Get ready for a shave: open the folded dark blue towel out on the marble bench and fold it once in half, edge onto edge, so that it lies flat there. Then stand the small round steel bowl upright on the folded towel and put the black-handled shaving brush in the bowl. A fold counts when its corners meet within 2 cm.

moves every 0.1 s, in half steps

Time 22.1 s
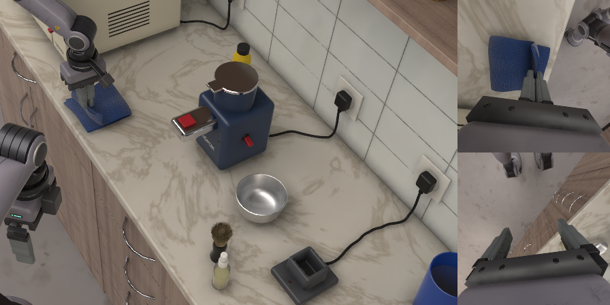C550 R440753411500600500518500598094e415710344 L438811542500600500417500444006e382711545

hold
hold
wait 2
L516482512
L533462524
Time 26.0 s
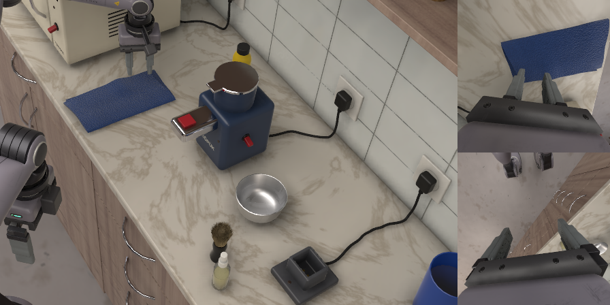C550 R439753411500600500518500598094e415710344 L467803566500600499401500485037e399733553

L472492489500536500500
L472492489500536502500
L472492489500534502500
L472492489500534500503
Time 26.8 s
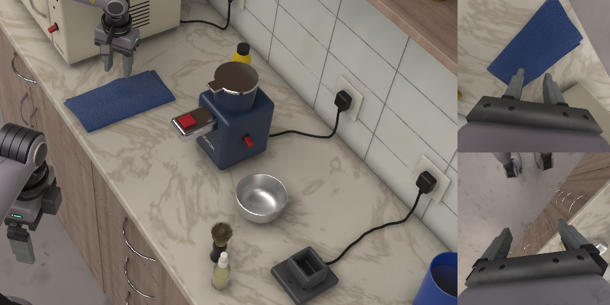C550 R440753411500600500518500598094e415710344 L455800561500600500407500538040e387724552

L472492489498536501500
L472492489500536500500
L472492489500534500500
L472492489500534500503
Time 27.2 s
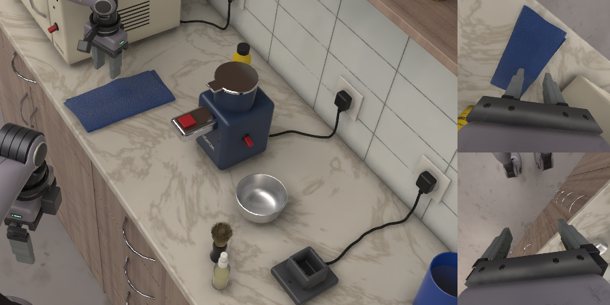C550 R439753411500600500518500598094e415710344 L448798559500600500421500561040e382721551

L472494489500534500500
L472492489500534502504
L472492489500534502500
L474494490500532500500
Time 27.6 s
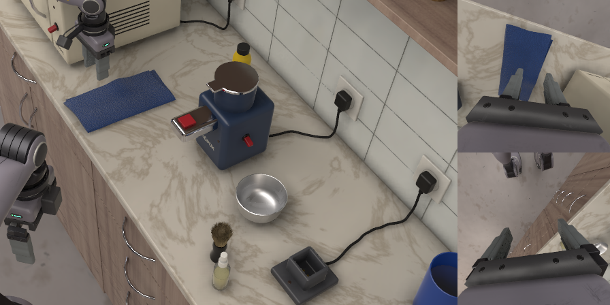C550 R440753411500600500518500598094e415710344 L442797556500600500439499579044e376719550

L483496494500520500500
hold
hold
hold
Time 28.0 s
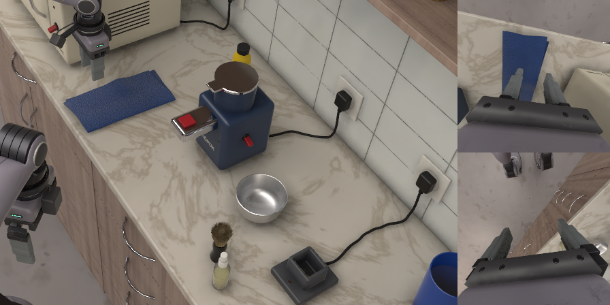C550 R440753411500600500518500598094e415710344 L441796556500600500444499583044e373718549

L503522507500502500500
L505546514
L507568522498504500500
L507576524
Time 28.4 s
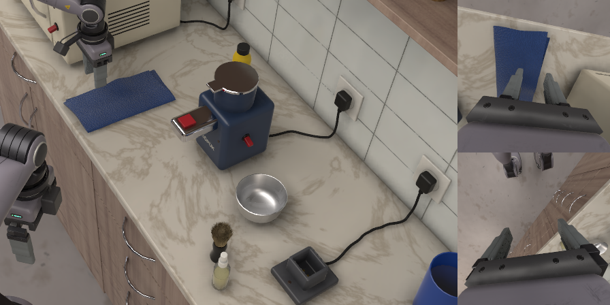C550 R440753411500600500518500598094e415710344 L442807559500600499446500584044e377722551

L506570520500504500500
L503554513
L501542506
L501534504
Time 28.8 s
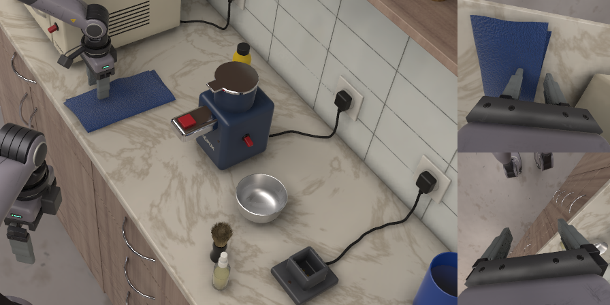C550 R440753411500600500518500598094e415710343 L443819562500600499447500585044e381727554

L502520500
hold
L500508500
hold
L500508500502500500493
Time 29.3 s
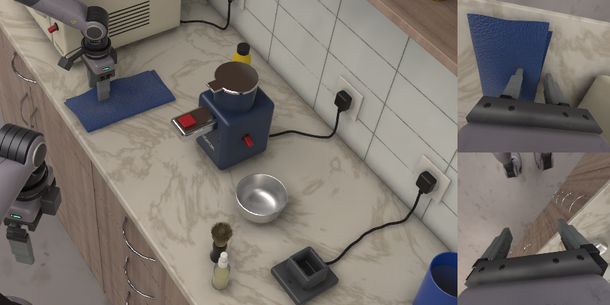C550 R439753411500600500518500598094e415710344 L443820562500600499447501585044e382728554

hold
hold
hold
L498506501500500502492
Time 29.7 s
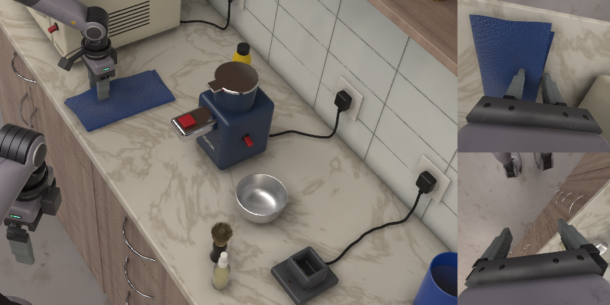C550 R439753410500600500518500598094e415710344 L443820562501600499447501585030e382728554

L500506500
L500508498501500502490
L501506496
L501506494501500502494
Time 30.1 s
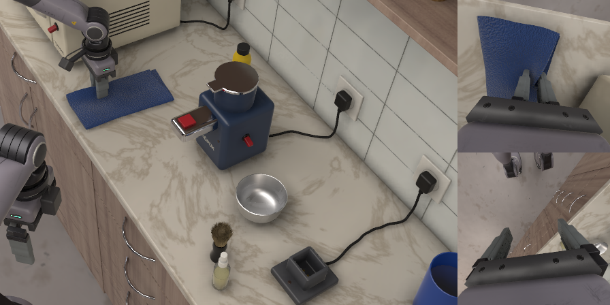C550 R439753411500600500518500598094e415710344 L444819561500600500447501585016e382728554

L501508494
L502508492500500500492
L502508490
L504508493
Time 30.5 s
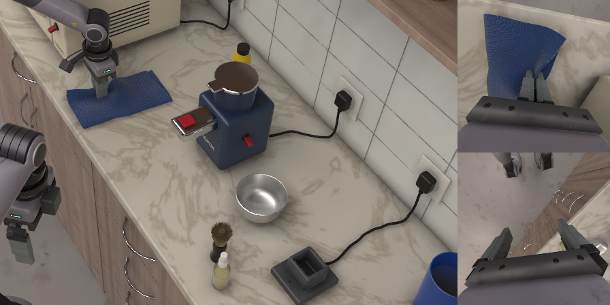C550 R439753411500600500518500598094e415710344 L444819560501600500447500585008e382728554

L504508493
L504508493
L502508490
L502508490
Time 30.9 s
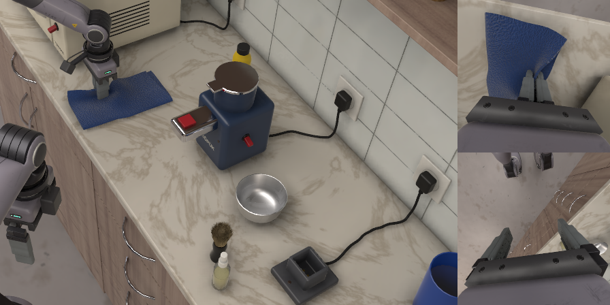C550 R439753411500600500518500598094e415710344 L445819559501600500447500585008e382729554

hold
L501504494
L505486489
L508464483
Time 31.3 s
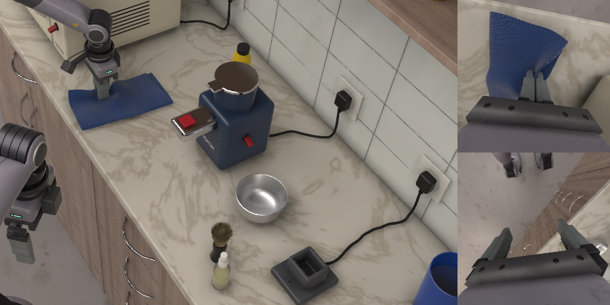C550 R440753411500600500518500598094e415710344 L445817558500600500447500585006e382728554

L510452482
L510454484
L506472491500500502495
hold
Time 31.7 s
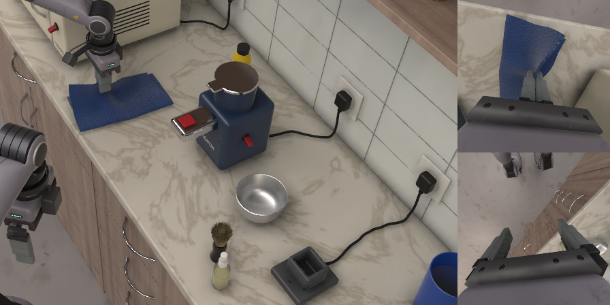C550 R440753411500600500518500598094e415710344 L447809555500600500447500585005e381726553

L500500500500500500500
hold
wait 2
L500498498
L510486484
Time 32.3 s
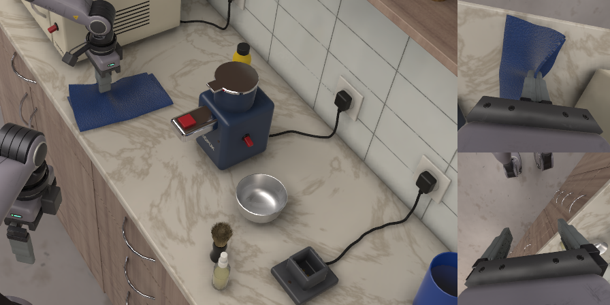C550 R440753411500600500518500598094e415710344 L447810555500600500447500585003e381726553

L524472467498500500500
L534458451498500500500
L541452440
L548458435499500498500
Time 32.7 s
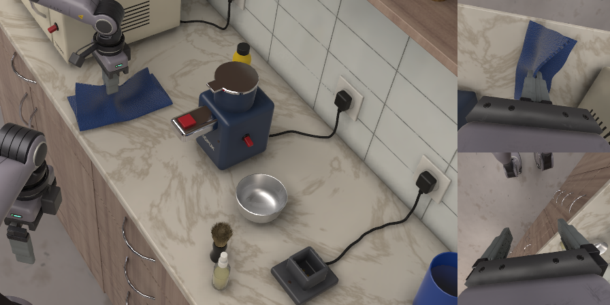C550 R439753411500600500518500598094e415710344 L454801545500600499447501585003e385728554

L555472435497500495500
L553488443497500495500
L548502452497500495500
L545510457497500495500
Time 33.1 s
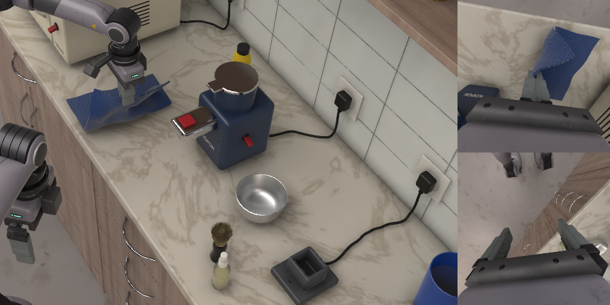C550 R440753411500600500518500598094e415710344 L465797532503600497447504585003e394741556

L539522458497500495500e548640495
L531532454497498495500e543618483
L526538451497500495500e531580481
L511550455497500495500
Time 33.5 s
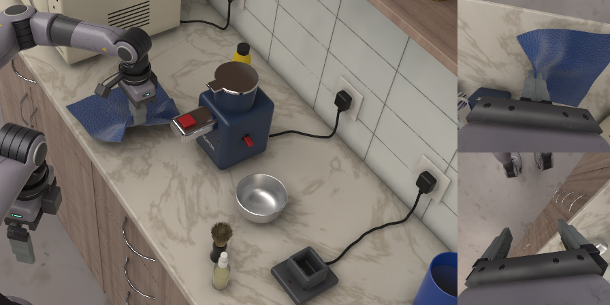C550 R440753411500600500518500598094e415710344 L472804523506600495447507585003e404766553

L498560465497500497500
L493556476497500497500
L495542485497500497500
L497522493
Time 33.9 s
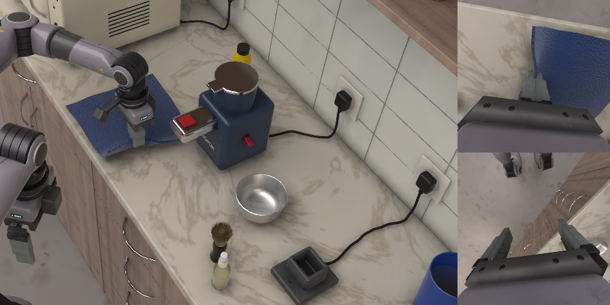C550 R440753411500600500518500598094e415709343 L471815517508599493447510584003e402769553

hold
hold
hold
L500502500500500502531
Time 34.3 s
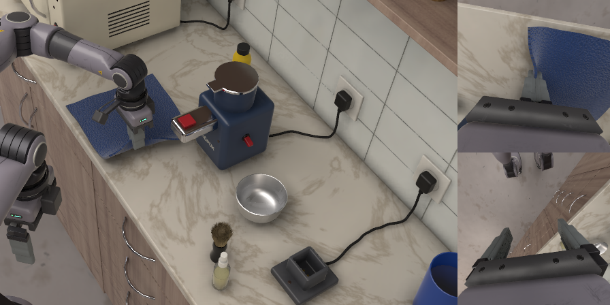C550 R439753411500600500518500598094e415709343 L471816517509599493447511584003e402768553

hold
hold
hold
hold
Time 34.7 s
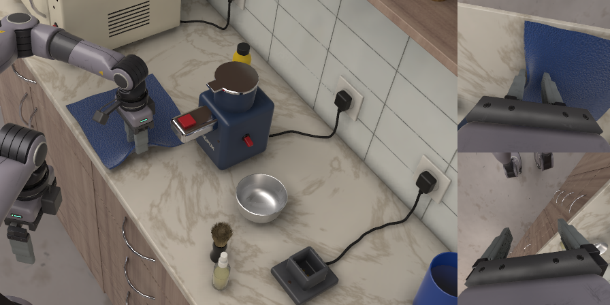C550 R440753411500600500518500598094e415710343 L471816517508599493447510584034e403769553

hold
L500490502
L497470503
L494454509
